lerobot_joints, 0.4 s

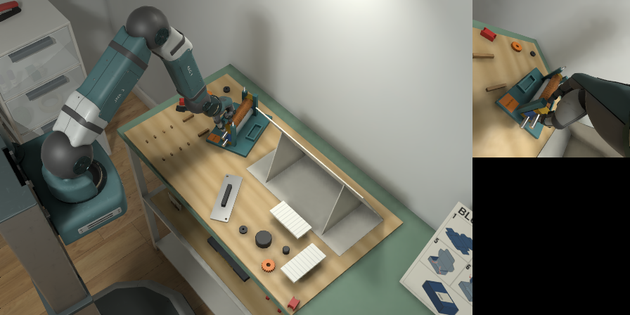R joints -15 52 114 -25 -17, 575 141 119, 10 -15 -98, 88 47 2, 17, tips 15 24 125, 15 69 125, 6 44 74. Torso joints 855. Base. Camera -47 -895 1467, 33 52 -78, 83 -56 -2
{"j1.pos": -14.8, "j2.pos": 51.8, "j3.pos": 113.7, "j4.pos": -24.8, "j5.pos": -16.9, "grip.pos": 18, "thumb_x.pos": 15.0, "thumb_y.pos": 24.4, "thumb_z.pos": 124.7, "index_x.pos": 15.5, "index_y.pos": 69.3, "index_z.pos": 125.5, "middle_x.pos": 6.5, "middle_y.pos": 43.6, "middle_z.pos": 73.9, "t1.pos": 854.6, "forward.pos": 0.0, "left.pos": 0.0, "turn_left.pos": 0.0}

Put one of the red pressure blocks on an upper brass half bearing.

{"j1.pos": -15.5, "j2.pos": 48.3, "j3.pos": 115.1, "j4.pos": -22.9, "j5.pos": -17.3, "grip.pos": 18, "thumb_x.pos": 14.8, "thumb_y.pos": 23.9, "thumb_z.pos": 124.7, "index_x.pos": 14.6, "index_y.pos": 69.0, "index_z.pos": 125.9, "middle_x.pos": 6.5, "middle_y.pos": 44.0, "middle_z.pos": 74.0, "t1.pos": 854.6, "forward.pos": 0.0, "left.pos": 0.0, "turn_left.pos": 0.0}
